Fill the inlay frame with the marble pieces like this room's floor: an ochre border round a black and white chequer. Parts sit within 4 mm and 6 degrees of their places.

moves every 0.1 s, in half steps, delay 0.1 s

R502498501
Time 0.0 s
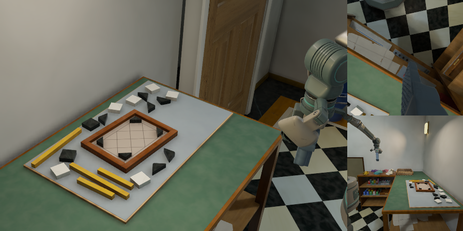C535 R586660443500600500472500404090e663557482

E510498
E535493
E569486
E599479
E614476
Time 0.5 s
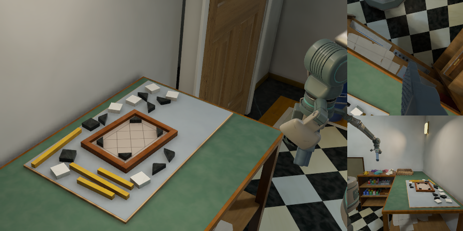C535 R586660443501600500472500404090e663557482

E608478
E583483
hold
hold
hold
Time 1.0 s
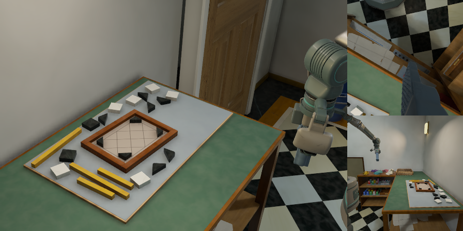C535 R586660443500600500472500404090e663557482

hold
hold
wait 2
B502501499
B508507494
B516514487
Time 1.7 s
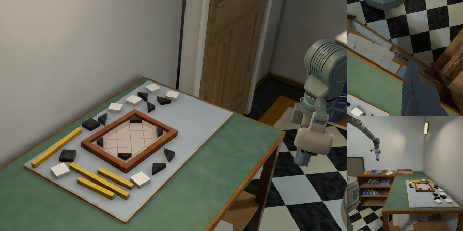C535 R585660443500600500472500404090e662557482

B526522480
B535529474
B542535468
R500498500 B547539464
B551542461
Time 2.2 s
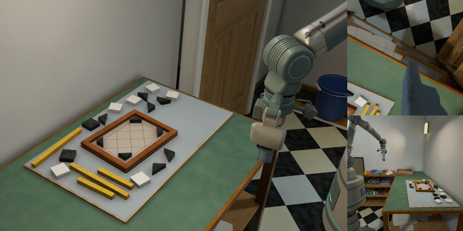C535 R561660445500600500464500407090e644557477

B553543460
B553543460
B550541462
B546538466
B539533470
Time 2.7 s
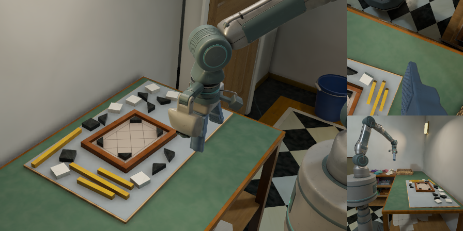C535 R523660452501600499451500413090e610557472

B532526476
B523519482
B514512490
hold
hold
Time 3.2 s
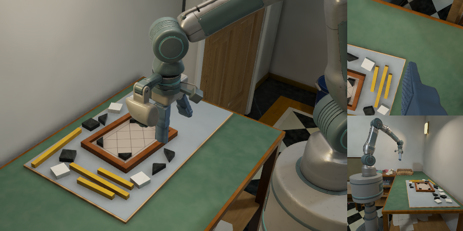C535 R505660457501600499445500416090e592556472

hold
hold
hold
hold
hold
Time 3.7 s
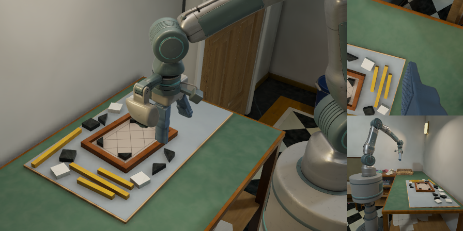C535 R506660457500600500445500416090e591557472

R504508514500502500460
R505522530500506500460
R506546556500514500460
R508566579500520500460
R507578591500522500484
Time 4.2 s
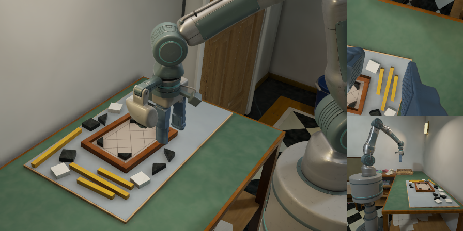C535 R506669468501600499438500421050e588558474

R507578593501522502500
R507576591501522502500
R509576592501522501500
R508576593501522501500
R508576592501520501500
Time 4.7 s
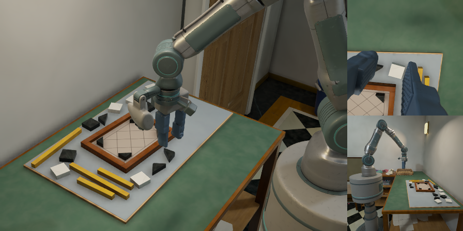C535 R507690492500600499424499435037e577562483

R509578592502520501500
R506578592502522501500
R507576592503522502500
R505576593503522502500
R507578591502522501500
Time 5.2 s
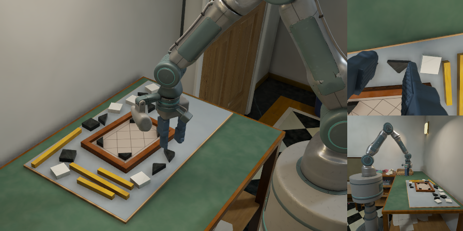C535 R509708513500600499414499449037e567569493

R506576591503520499500
R507566584502518501500
R505554571502516501500
R505540550502512501500
R503528531502508501500
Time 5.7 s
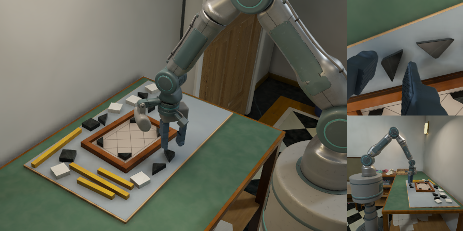C535 R510727535500600499406499465037e556583511

R501514513
hold
R501498498502500501500
hold
hold
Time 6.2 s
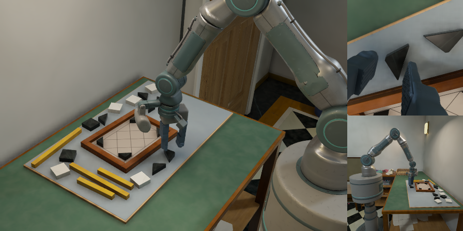C535 R510729537499600500406499467037e555585512

hold
hold
R503496499
R504494499
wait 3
R501518498
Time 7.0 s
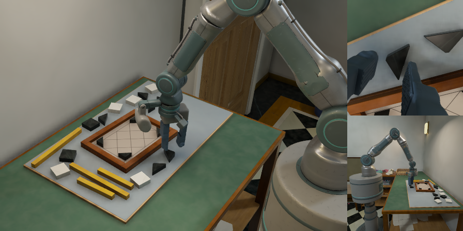C535 R510729537499600500406499467037e555584512

R501536498
R503542499
R504530501
R506520502
R504510501
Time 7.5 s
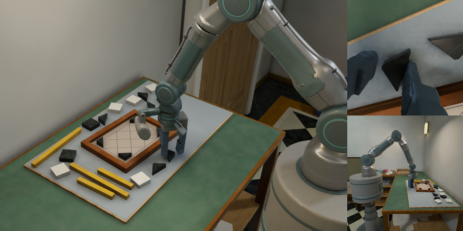C535 R510737537500600500406500467037e551590515

hold
hold
R503498499500500500484
hold
hold
hold
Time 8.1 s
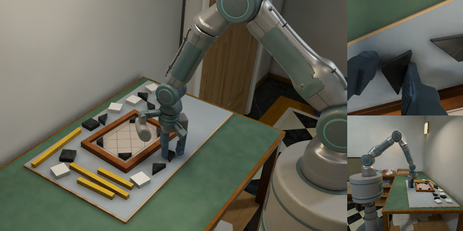C535 R510738537500600500406500467029e551591515

hold
hold
R500472500500500500504
R497450501500502500500
R480438508500512500500
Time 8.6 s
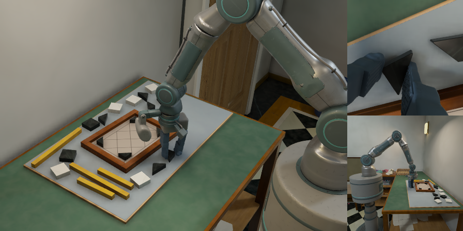C535 R510737537500600500406500467028e552590514

R457444519500526500500
R427456534500542500500
R406472545500554500500
R397486548500558500500
R395494548500560502500
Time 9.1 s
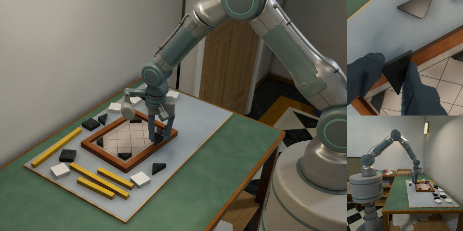C535 R496724543500600500400500495029e552589514

R396498547502560504500
R398500547503558504500
R408506542501554502500
R420514538501546502500
R444524526501534502500
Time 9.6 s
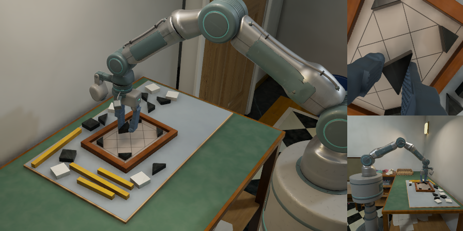C535 R470724555500600499411501545029e540608519

R466530516502520503500
R487520506
R498506501501502502500
hold
hold
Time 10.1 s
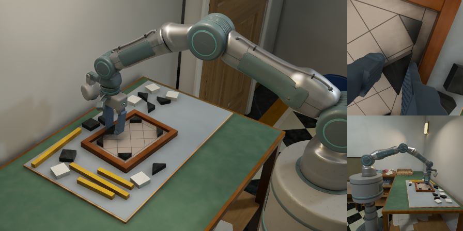C535 R461730560499600500420499560029e536620521

R501502502
R498506501
R498512501
R500516500500500500509
R503518500
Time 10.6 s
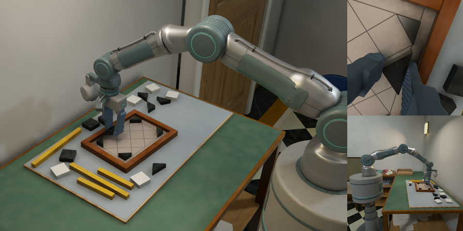C535 R460731560500600500420500560029e535622521

R503516500
R503512500
R502504499500500500510
R502498499
hold
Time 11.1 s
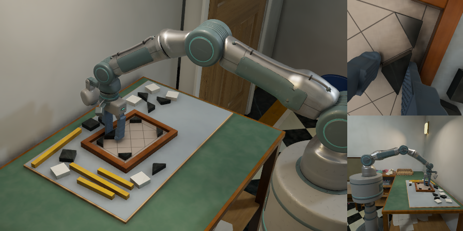C535 R460736560500600500420500560040e534625521

hold
hold
R503498500498500501492
hold
hold
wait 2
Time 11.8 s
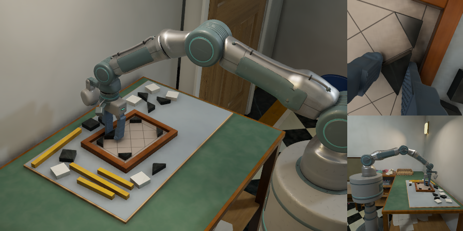C535 R460736560499600499420500560031e534625522

R502472499500500500504
R497450500501500502492
R477444492505498506500
R457460482507496510500
R423472470512492516500
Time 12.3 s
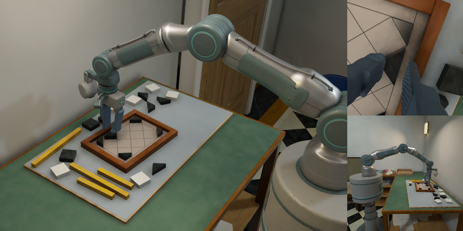C535 R455727559496600502419495559023e535621519

R401478463517490523500
R391482460518488526500
R391484460518488527500
R400494463515490526500
R415506468512492523500
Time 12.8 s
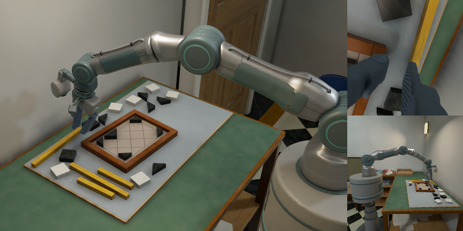C535 R431723550477596514417473550023e530625511

R439526480510492517500
R462538487507494512500
R485530494
R498508496500500504500
R504498500
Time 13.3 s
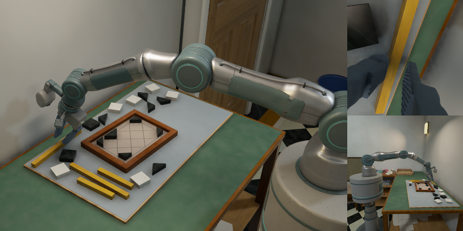C535 R418730546466592519419461544023e526636507

hold
R503500501
R503510501
R503522501
R503526501
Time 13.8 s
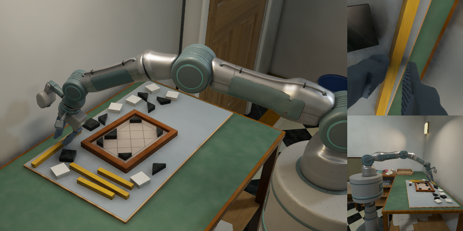C535 R418731546466592518419461544023e525637507

R503520501
R504512500
R504504500
hold
R504498500500500500486
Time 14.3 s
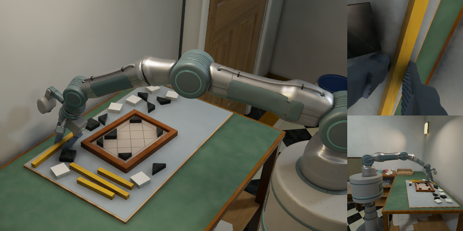C535 R418736546466592519419461544023e525641507

hold
hold
hold
hold
hold
R504496500500500500496
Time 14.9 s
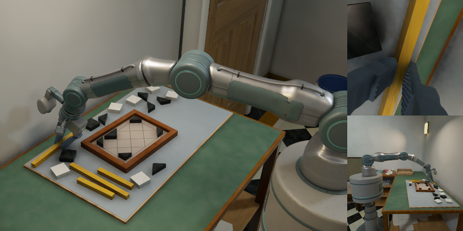C535 R418736546466592519419461544013e525642507

hold
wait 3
R505494502
hold
hold
hold
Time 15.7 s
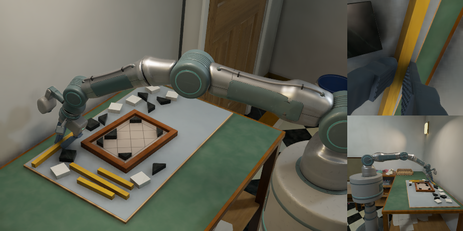C535 R418736546466592519419461544013e525641507

R504472500
R507448501
R525432512501502502500
R547442524500504500500
R572454543499506503500
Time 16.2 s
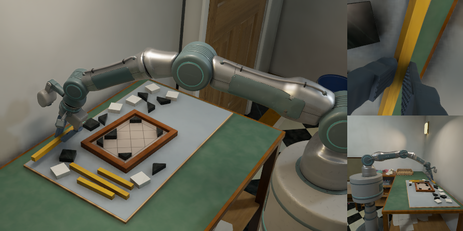C535 R420728547466592519420461544013e526633507

R590470555501508502500
R601484559501510502500
R600492559501510502500
R600496558501510502500
R597498559503508501500
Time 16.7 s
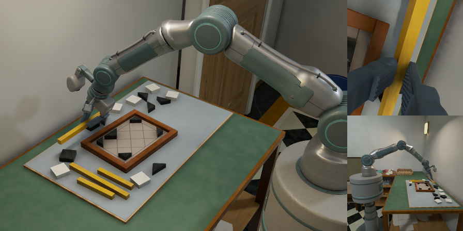C535 R444722562464591523425458550013e539607515

R591504552502508499500
R578512546500508500500
R555522532
R534528520
R518520507502502499500
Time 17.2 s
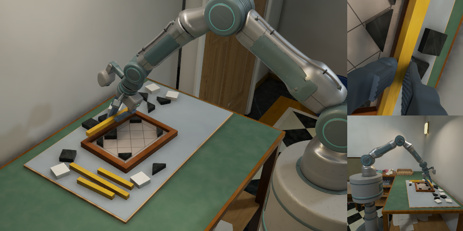C535 R463726573465590525428457554013e545603522

hold
hold
hold
hold
hold
R500498497
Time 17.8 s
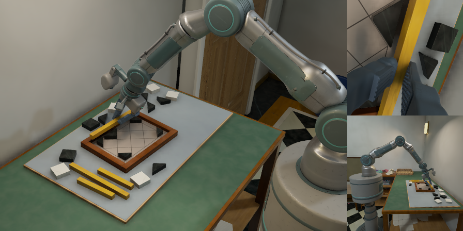C535 R465728574466590526428457555013e545603522

R499498498
hold
R502498499
hold
hold
R503502498499500498500
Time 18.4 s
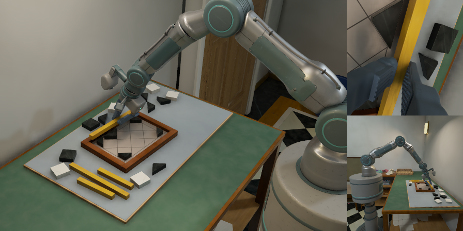C535 R464728574466590526428457555013e545603522

R502506496496500495500
R502508496
R502506499
R503506498
R502508499
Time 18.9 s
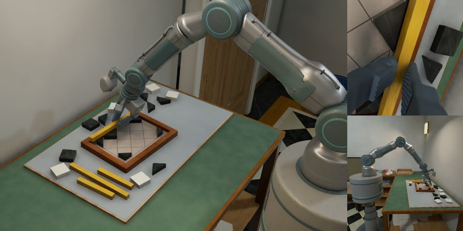C535 R464730574468591525427459555013e544605522

R502510499
R502510499498500501509
R503508500
R503504500500500500500
R502500499
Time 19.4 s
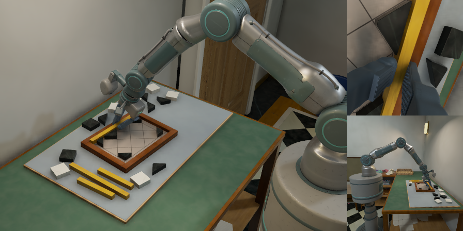C535 R464733574467591524427460555013e543607523

R502498499
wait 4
R502498499500500500510
R502498499500500500504
hold
hold
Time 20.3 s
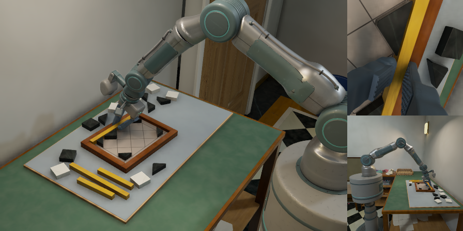C535 R464733574468592524427460555023e543607523

hold
hold
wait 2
R500474500500500500504
R502450503500498500536
R516438521499494498500
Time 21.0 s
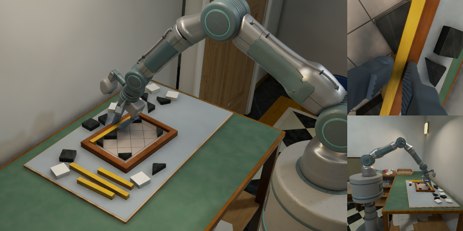C535 R464729574468591524427460555031e545604522

R535448544495490496500
R556464573493486493500
R570478593490480490500
R578494600490478488500
R577502601488476488500
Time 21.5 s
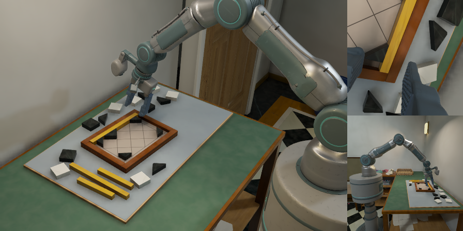C535 R476721590471594515419467548053e552601530

R578506601490476490500
R579506601492476488500
R577506599493478488500
R575506597493478488500
R569514590495480487500
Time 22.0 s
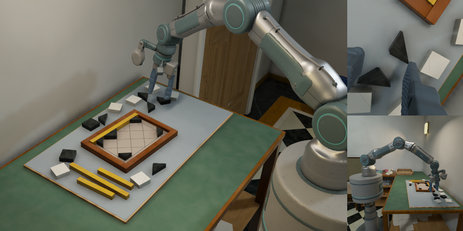C535 R496723616479598501407479532053e561613548

R561522576497482489500
R542532551498488492500
R528534530499492494500
R513522512
hold
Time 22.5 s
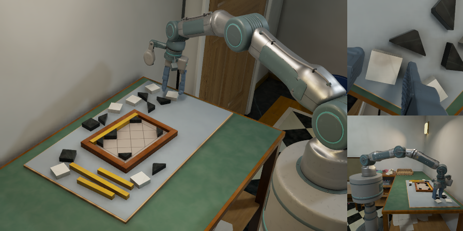C535 R508731632487599495403488520053e566634560

hold
hold
R500498498
hold
R502500498
